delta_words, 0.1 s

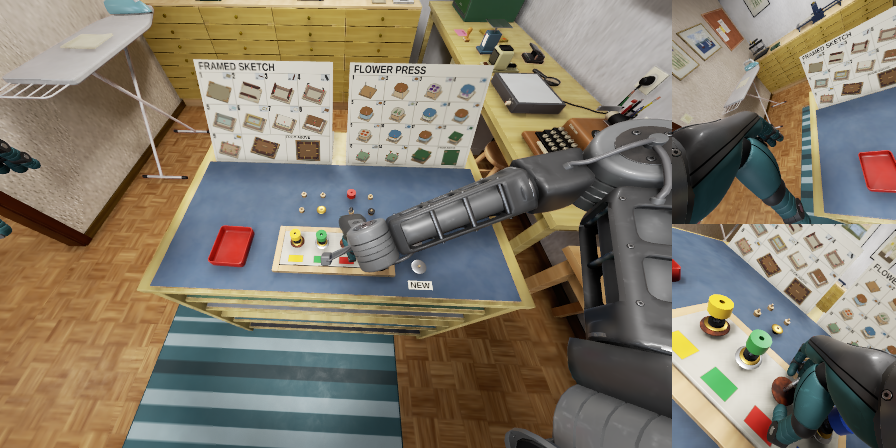R 31 536 274, 0 100 0, -16 0 99, 28, tips 16 17 107, 17 76 107, 6 44 74, -10 40 66. L -412 219 185, 0 100 0, 41 0 -91, 96, tips 15 12 123, 21 -106 124, 4 -106 125, -13 -107 122. Base. Head -24 58. Camera 1431, 0 85 53, 100 0 0

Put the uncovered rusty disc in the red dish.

R down 1 close 2t500503500i500498500m500500500r500500499 B500500500
